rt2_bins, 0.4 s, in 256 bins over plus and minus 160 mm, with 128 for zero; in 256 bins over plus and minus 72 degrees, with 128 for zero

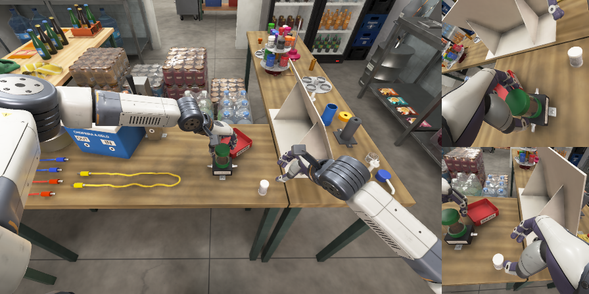R 530 -108 143, 9 49 -87, 98 -19 0, 46, tips 15 16 124, 24 77 125, 6 77 125, -10 40 66, -21 39 60. L 608 89 117, 0 1 -100, -70 71 1, 61, tips 14 -8 124, 24 -85 125, 6 -85 125, -10 -40 66, -22 -40 59. Base. Head 10 48. Camera 128 13 662, 67 11 -74, 17 -99 0

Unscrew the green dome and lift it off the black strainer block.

0 128 128 128 128 128 128 135 128 128 128 128 128 128 128 128 128 128 128 128 128 128 128 129 127 129 128 128 84 92 128 128 128 128 128 128 128 128 128 128 128 128 128 128 128 128 128 128 128 128
